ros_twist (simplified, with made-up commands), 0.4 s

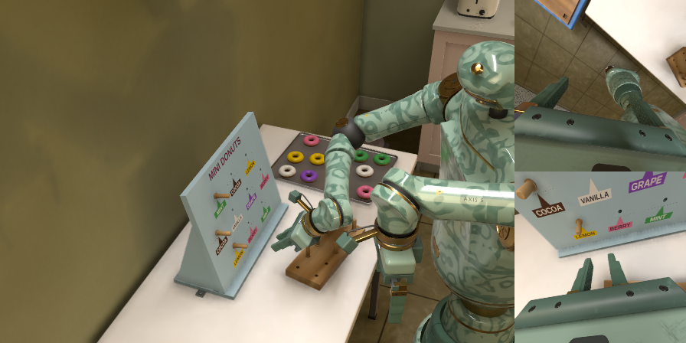R 535 -94 109, 65 -29 -70, -40 -92 0, 28. L 359 386 434, 0 0 -100, 0 -100 0, 110. Base. Camera 567 1164 1279, 1 -80 -60, -100 1 -4

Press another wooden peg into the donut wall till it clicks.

right_twist: {linear: {x: -0.074, y: -0.030, z: 0.003}, angular: {x: 0.30, y: 0.65, z: 0.01}}
right_gripper: {position: 0.029}
left_twist: {linear: {x: 0.000, y: 0.000, z: 0.000}, angular: {x: 0.00, y: 0.00, z: 0.00}}
left_gripper: {position: 0.110}
cmd_vel: {linear: {x: 0.000, y: 0.000}, angular: {z: 0.000}}
